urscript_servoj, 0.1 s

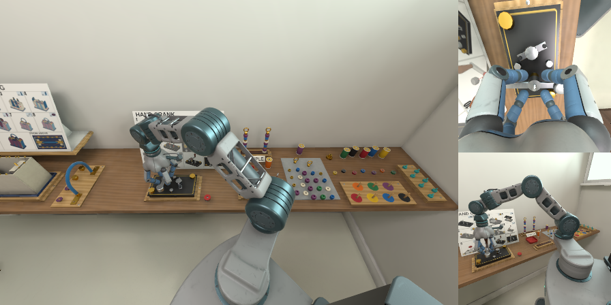R joints 71 -88 41 77 0 62 -70, 561 -22 88, -1 0 -100, 5 100 0, 42, tips 0 -31 157, 31 0 157, 0 30 157, -31 0 157. Torso joints 570. Base. Head -43 45. Camera -1 107 745, 52 -48 -71, -68 -73 0
servoj([1.2445, -1.5357, 0.7221, 1.3472, -0.0051, 1.0775, -1.2285])
rq_move(188)
set_thumb([0.000, -0.031, 0.157])
set_index([0.031, 0.000, 0.157])
set_middle([0.000, 0.030, 0.157])
set_ring([-0.031, 0.000, 0.157])
set_torso([0.570])
set_base([0.000, 0.000, 0.0000])
set_head([-0.7523, 0.7853])

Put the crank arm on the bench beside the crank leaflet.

servoj([1.2491, -1.5401, 0.7307, 1.3578, -0.0054, 1.0543, -1.2283])
set_middle([0.000, 0.031, 0.157])
set_base([0.000, 0.000, 0.0001])
